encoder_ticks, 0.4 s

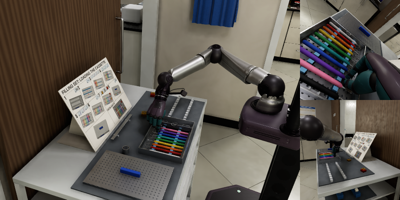R joints 26 81 79 92 -52 47 -48, 488 285 888, -1 7 -100, -15 99 7, 0, tips 15 39 125, 16 52 126, 6 44 67, -10 40 60, -21 40 54. Torso joints 687. Base. Camera 58 1297 1646, 38 -79 -48, -89 -45 5
2341,2974,2948,3094,1460,2583,1497,0,15,39,125,16,52,126,6,44,67,-10,40,60,-21,40,54,687,0,0,2048

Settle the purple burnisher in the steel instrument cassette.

2354,2989,2955,3098,1466,2576,1481,0,16,44,123,17,47,124,6,44,66,-10,41,60,-21,40,54,687,0,0,2048
